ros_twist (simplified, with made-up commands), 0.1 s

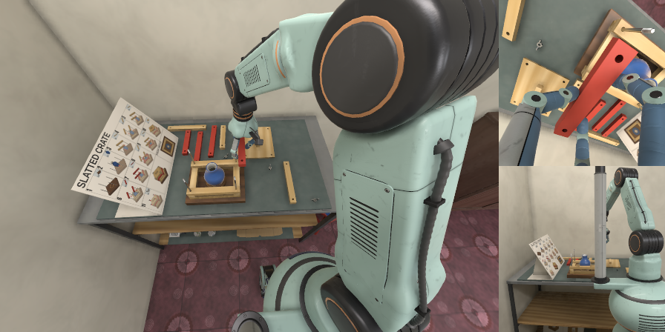R 458 208 222, 2 3 -100, 0 100 3, 58, tips 0 -13 145, 42 26 147, -42 25 147. Base. Camera 38 206 737, 54 -3 -84, -5 -100 0

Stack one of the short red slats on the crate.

twist: {linear: {x: -0.164, y: 0.143, z: 0.023}, angular: {x: 0.06, y: -0.09, z: -0.01}}
gripper: {position: 0.042}
thumb: {thumb_x: 0.000, thumb_y: 0.000, thumb_z: 0.000}
index: {index_x: 0.000, index_y: 0.000, index_z: 0.000}
middle: {middle_x: 0.000, middle_y: 0.000, middle_z: 0.000}
cmd_vel: {linear: {x: 0.000, y: 0.000}, angular: {z: 0.00}}
